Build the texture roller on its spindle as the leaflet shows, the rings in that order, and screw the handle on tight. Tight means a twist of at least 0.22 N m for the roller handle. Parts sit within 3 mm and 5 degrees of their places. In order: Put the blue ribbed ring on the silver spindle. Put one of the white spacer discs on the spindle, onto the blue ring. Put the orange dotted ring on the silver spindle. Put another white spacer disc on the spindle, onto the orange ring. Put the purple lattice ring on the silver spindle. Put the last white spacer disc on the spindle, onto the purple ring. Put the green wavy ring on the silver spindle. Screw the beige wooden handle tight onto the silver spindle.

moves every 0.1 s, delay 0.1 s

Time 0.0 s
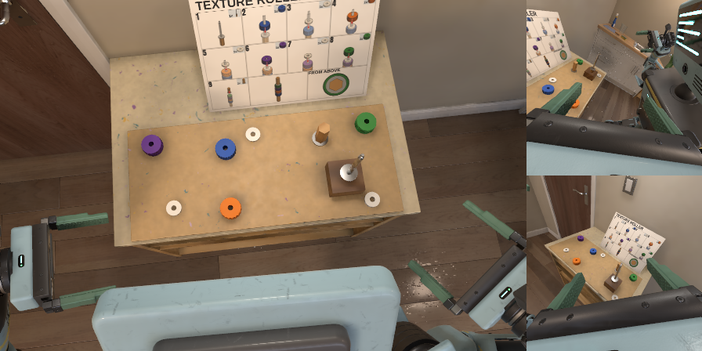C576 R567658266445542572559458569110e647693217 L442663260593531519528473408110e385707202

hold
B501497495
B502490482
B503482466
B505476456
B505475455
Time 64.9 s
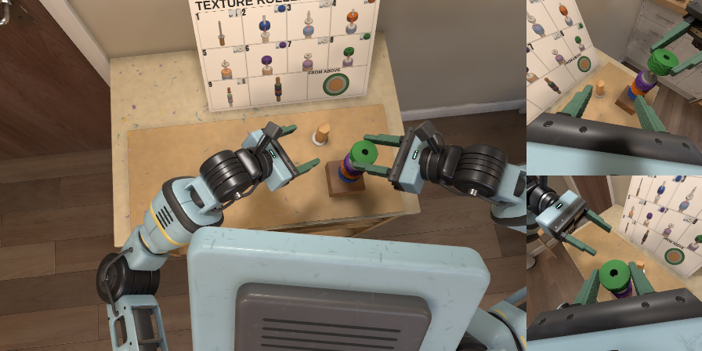C576 R549698311425557534541500591051e655685255 L522706317569557544554500416075e433713250

R500517499
R500516499
R500511500
R500506500
hold
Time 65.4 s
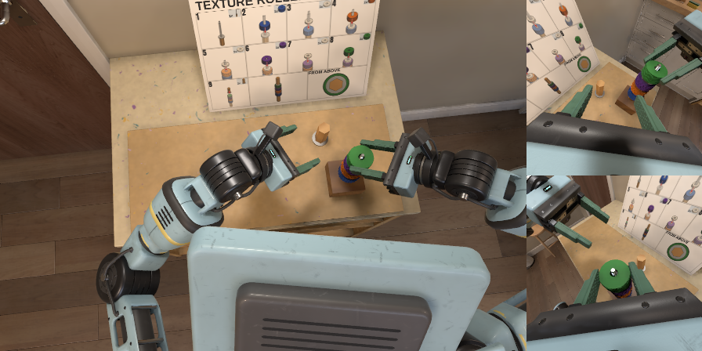C576 R549705311425557534541500591051e656686254 L522706317569557544554500416075e433713250

hold
hold
R500500500500500500515
hold
hold
hold
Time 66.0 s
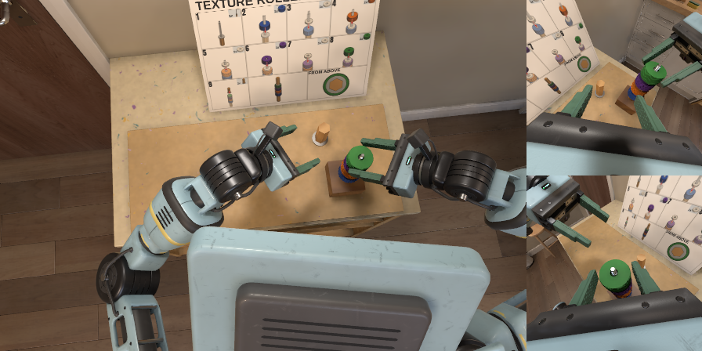C576 R549705311425557534541500591066e656686254 L522706317569557544554500416075e433713250

hold
hold
R511496496 L498500489
R522490491 L496500478
R529481488499498498500 L494500466500501500500
R528476490498495495500 L493500461
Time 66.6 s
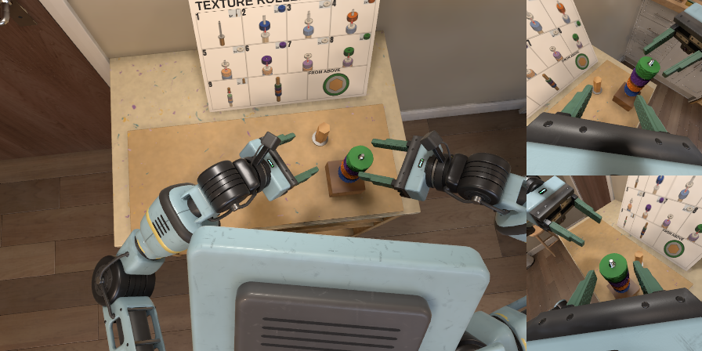C576 R557701308426558533541500591066e659688247 L521706308569557544553500415075e429715248

R512474500497492492500 L493501466
R494475512496489489500 L495501476
R483480520496487487500 L497501488
R479486523497487487500e467473549 L499500497500501500500
R478491525498487487500
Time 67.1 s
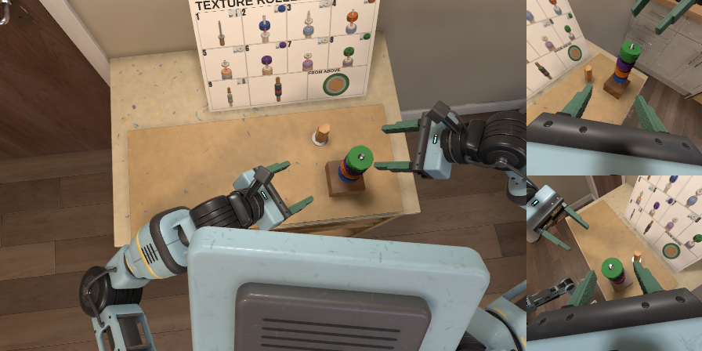C576 R555690314434573514521500598066e649679264 L519706297570557543553500415075e423718244

R477496526498487487500
R477503527498487487500 L500500500
R478508527499488487500
R481512524501488487500
R485517521501488487500
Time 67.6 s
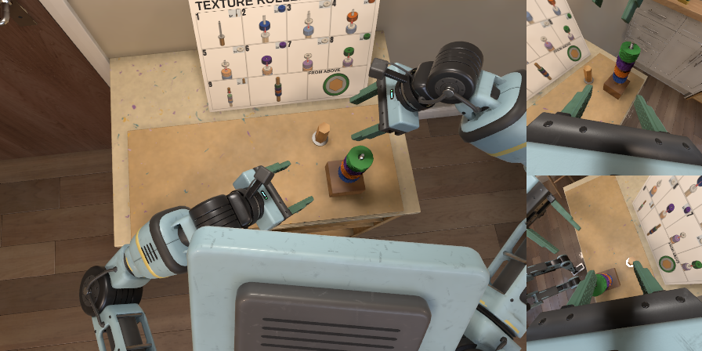C576 R544691328452588498497500600066e626669284 L519706297570557543552500415075e423718244

R488521518502488487500
R490525515502487488500
R493530512503487488500e474498512
R495534510504487487500
R497537507504487487500
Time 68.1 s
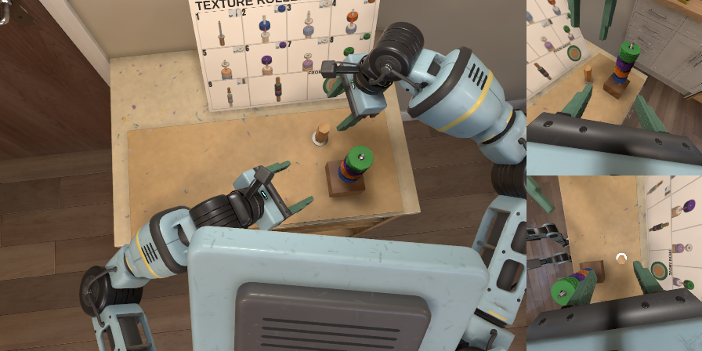C576 R539706336476597493472500596066e610668292 L519706297570557543552500415075e423718244

R499540505504488488500
R500541505505488489500
R500540504505488489500
R500533503505490491500
R500522503504493494500
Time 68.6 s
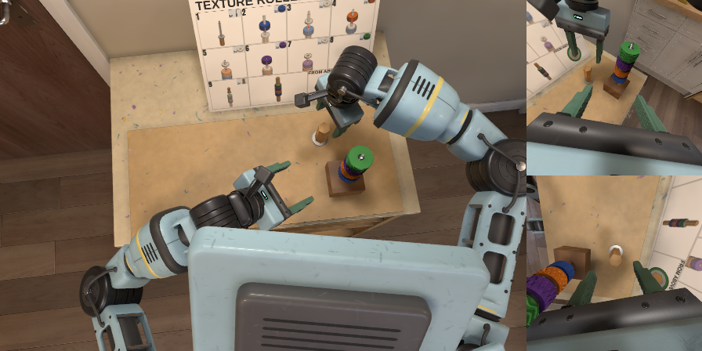C576 R538727338497600498452500588066e603674296 L519706297570557543552500415075e423718244

R501511502502496497500
R500503500
hold
hold
hold
R499508499
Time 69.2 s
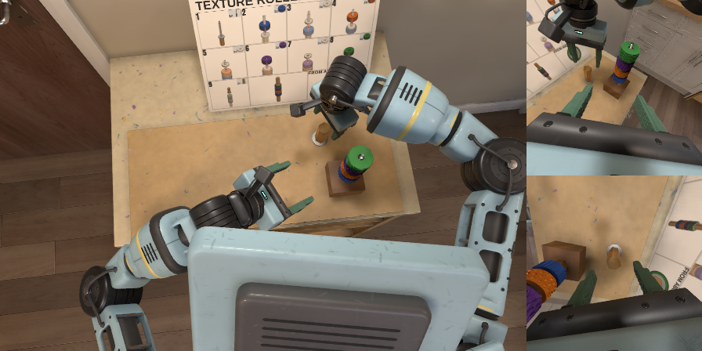C576 R538730339500600500449500586066e602675296 L519706297570557543552500415075e423718244

R497517498500499500500
R498522498e498507500
R499523499500499500500e499506501
R500521500
R500517500
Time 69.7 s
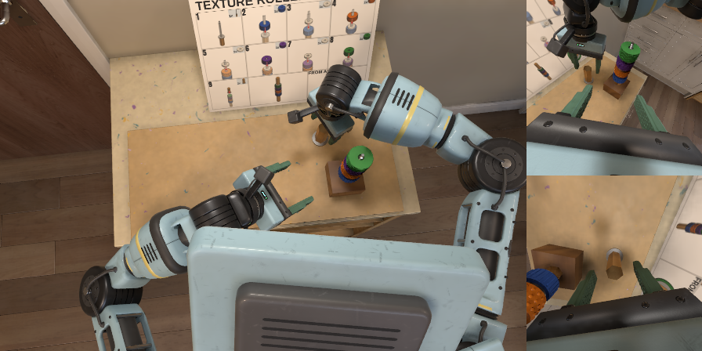C576 R537739338500600500448500585066e602679297 L519706297570557543552500415075e423717244

R500510500
hold
hold
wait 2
R500500500500500500460
R500500500500500500460
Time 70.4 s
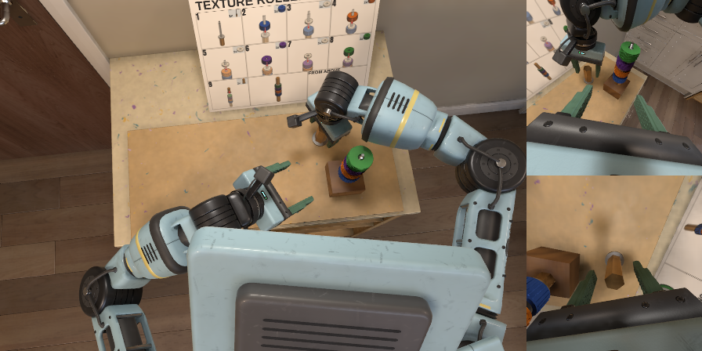C576 R537743338500600500448500585066e602680297 L519706297570557543552500415075e423717244

R500500500500500500460
R500500500500500500460
R500500500500500500467
hold
R500493500500496500500
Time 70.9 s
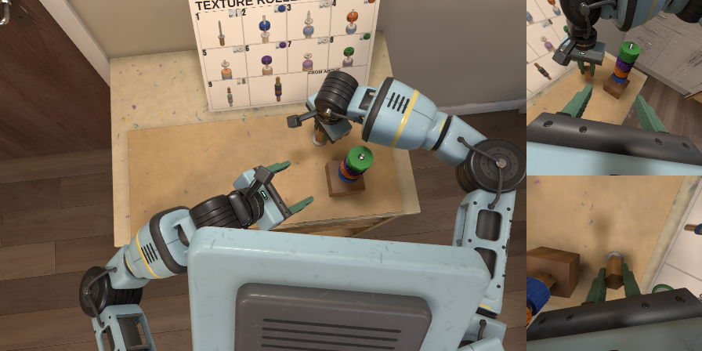C576 R537743338500600500448500585025e602680297 L519706297570557543552500415075e423717244

R500481500500489500500
R500466500500482500500
R500453500500476500500
R500447501499473500500
R500445500499471499500
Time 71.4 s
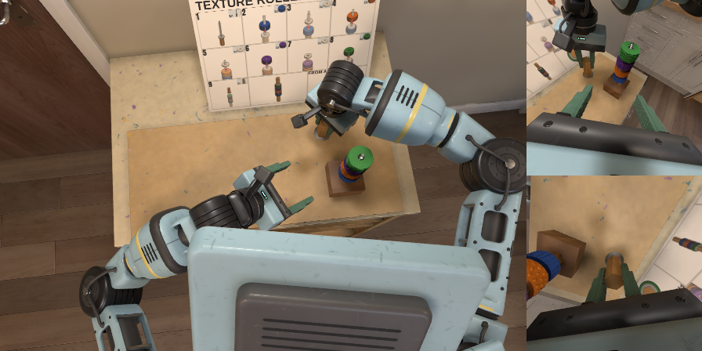C576 R538726338500600500425499566025e602673296 L519706297570557543552500415075e423717244

R500446500500471499500e493477496
R500445499500471500500e492474495
R501446498500471500500
R501447498500471500500
R503455493499471499500
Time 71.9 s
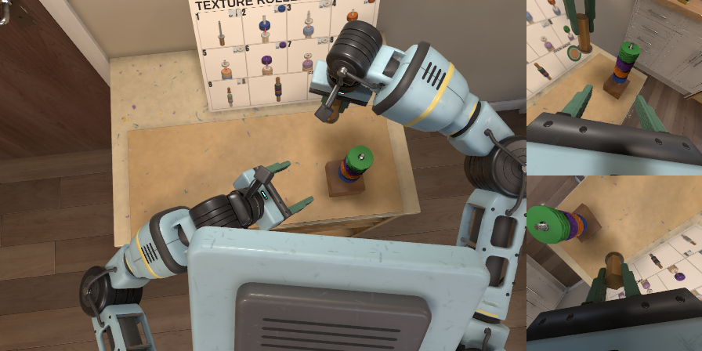C576 R538697337500600500401500516025e598661294 L519706297570557543552500415075e423718244

R506465485499471499500
R512480475500471500500
R518495465500471500500
R519504463499475500500
R515507470499481500500e527505492
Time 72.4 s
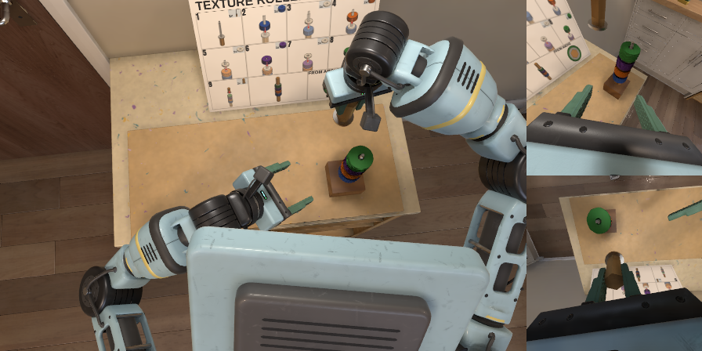C576 R544685325500600501407501463025e608659290 L519706297570557543552500415075e423718244

R509506481499488500500
R504502491499495500500
hold
hold
hold
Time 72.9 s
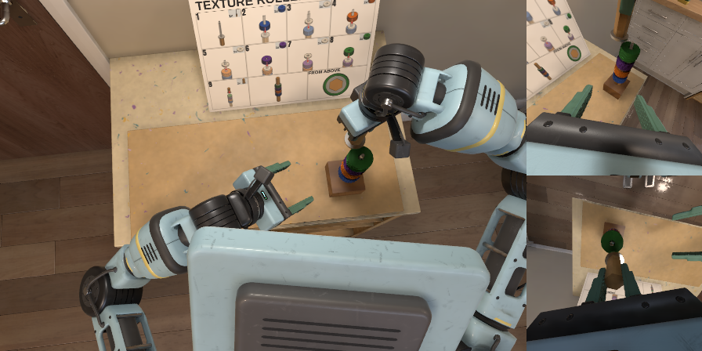C576 R547686318500600500414500449025e612660288 L519706297570557543552500415075e423718244

hold
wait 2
R504500492
R508501484
R510500482
R509500484
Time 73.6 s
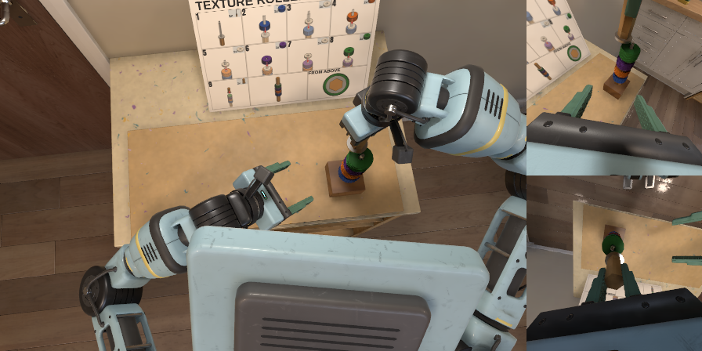C576 R550687313500600500414500450025e616661287 L519706297570557543552500415075e423718244

R505500490
hold
hold
hold
R500501500
R500503500
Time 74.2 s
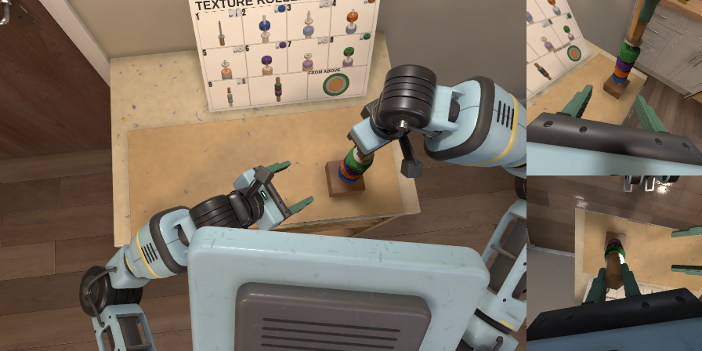C576 R551687310500600500414500450025e618661286 L519706297570557543552500415075e423718244

R500505500
R500505500
R500505500
R500505500
R500505500
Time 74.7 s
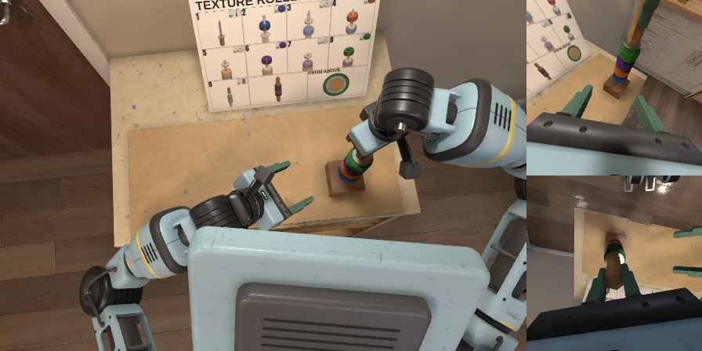C576 R551689310500600500414500450025e619662286 L519706297570557543552500415075e423718244

R500505500
R500500500
hold
hold
hold
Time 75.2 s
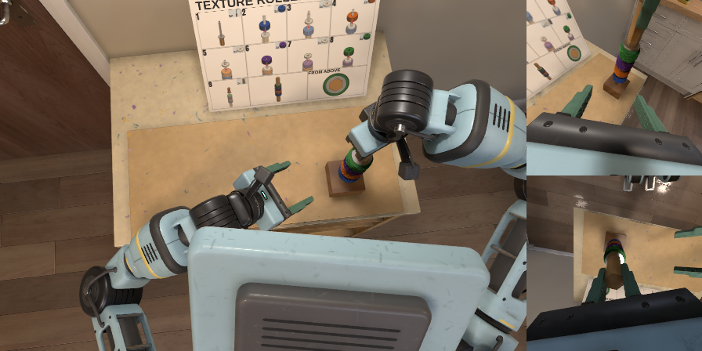C576 R551690310500600500414500450025e619662286 L519706297570557543552500415075e423718244

hold
hold
R500500500500522500500
R500500500500545500500
R500500500500553500500e501491496
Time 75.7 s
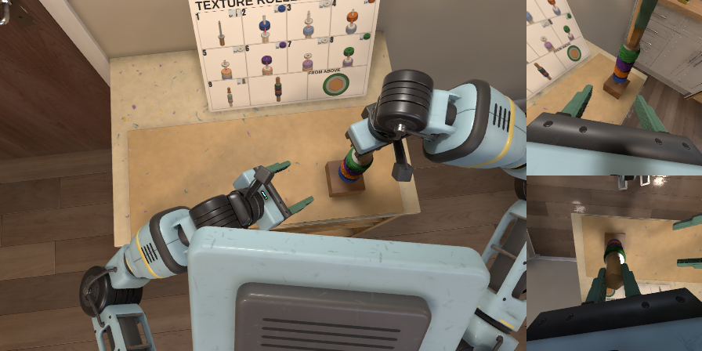C576 R551690310500600500402500480025e619662286 L519706297570557543552500415075e423718244

R499500500500553500500
R499500500500553500500
R500500500500554500500e501493496
R500500500500554500500
R500500500501554500500
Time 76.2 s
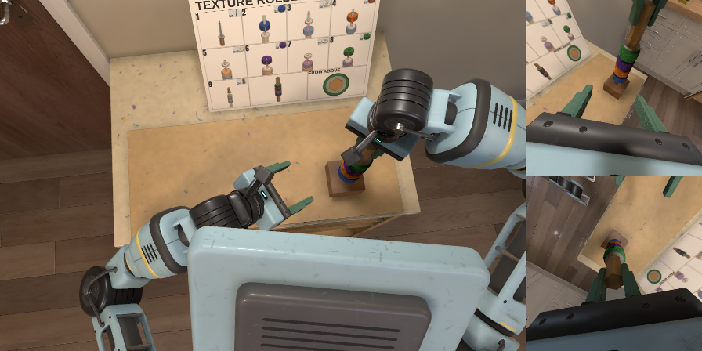C576 R551690310500600500430500572025e619658284 L519707297570557543552500415075e423718244

R500500500501553499500e500491496
R500500501501553499500
R500500501501554500500
R500500501501554499500e500491495
R501500501501554499500
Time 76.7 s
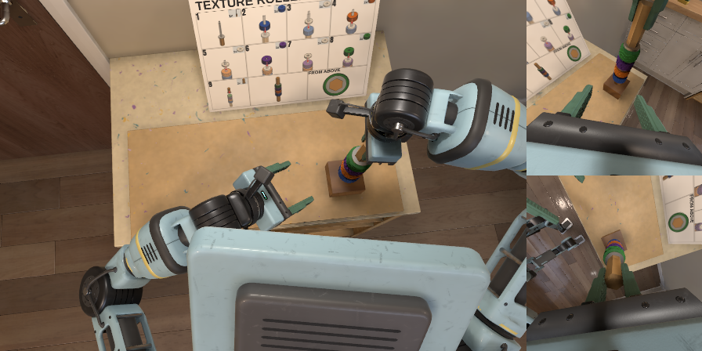C576 R551690310500600500523500597025e620654282 L519706297570557543552500415075e423718244

R501500500501554499500e500498499
R501500500501553499500
R501500501501553499500
R501500500501554498500e499499500
R501500500501551498500
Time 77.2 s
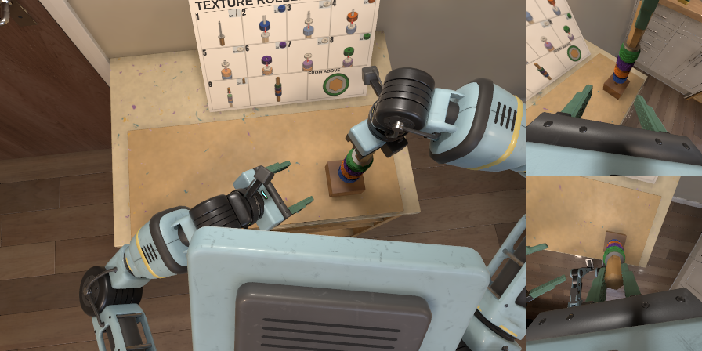C576 R551690310499600500595501532025e620653281 L519706297570557543552500415075e423718244

R501500500501538498500
R501500500501525498500
R500500500501519498500
R500500500501518498500e499501501
R500500500501518498500
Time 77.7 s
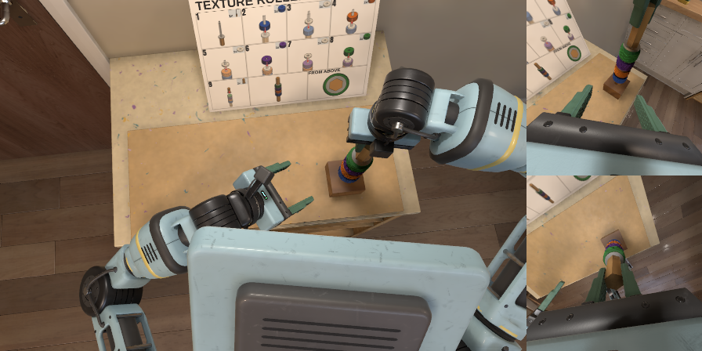C576 R551690310499600500598501481025e620652281 L519706297570557543552500415075e423718244

R501500500501517498500e500503502
R501500500501517498500
R501500500501518498500
R501500500501518498500
R501500500501517498500
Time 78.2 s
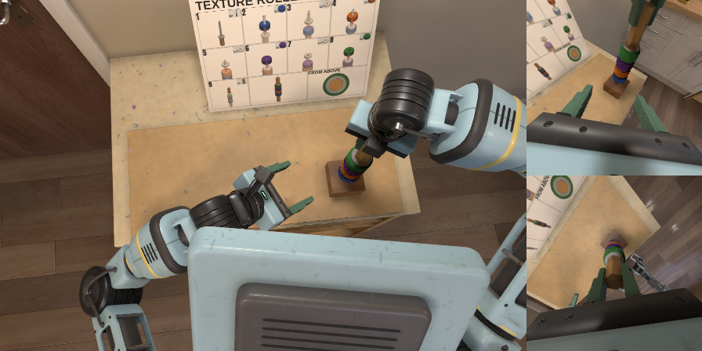C576 R551690310500600500586500450025e620653281 L519706297570557543552500415075e423718244

R501500500501517498500
R501500500501519498500
R501500500501531498500e499501501
R501500500501545499500
R501500500501552499500
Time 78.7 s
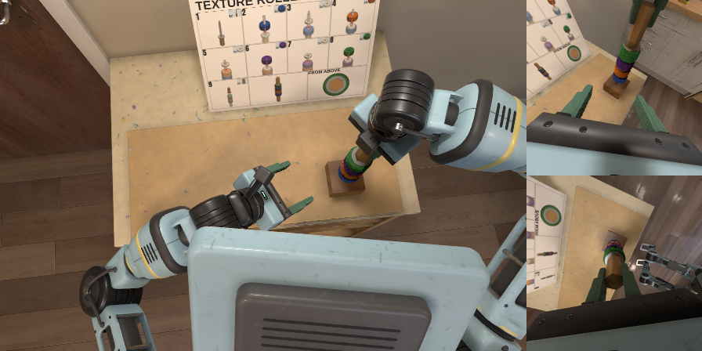C576 R551690310500600500549500413025e620653281 L519706297570557543552500415075e423718244

R501500500501551498500
R500500500501534498500
hold
hold
hold
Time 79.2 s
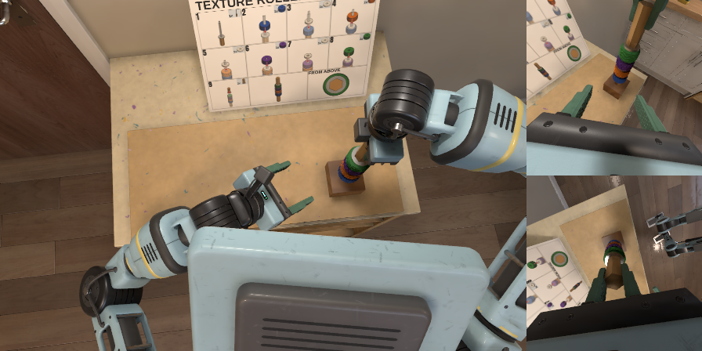C576 R551690310500600500501500400025e620651280 L519706297570557543552500415075e423718244

R501501501500501500517
hold
hold
hold
R499499499500489500500e500498499
R500499499500466500500
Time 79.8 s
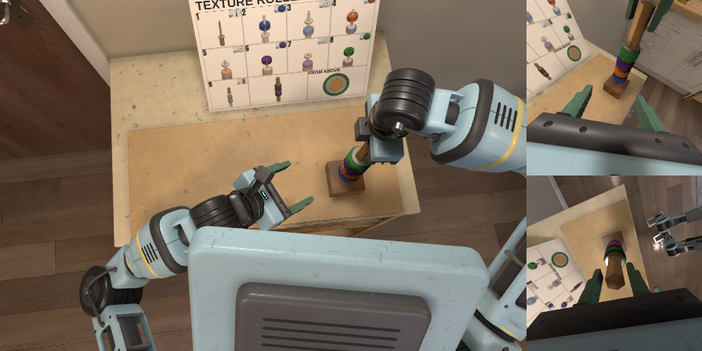C576 R551690310500600500502500400042e620651280 L519706297570557543552500415075e423718244

R500500500500448500500
R500501501499442500500e499508505
R500500500499442500500
R499500499500442500500
R500500500500442500500
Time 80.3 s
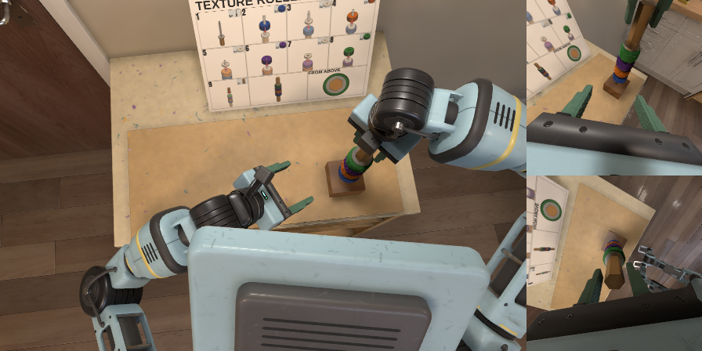C576 R551690310500600500584500445042e620656283 L519706297570557543552500415075e423718244

R500500501500442500500e499505503
R500500500499442500500
R500500499499442500500
R500500500499442500500
R500500501500442500500e499506503
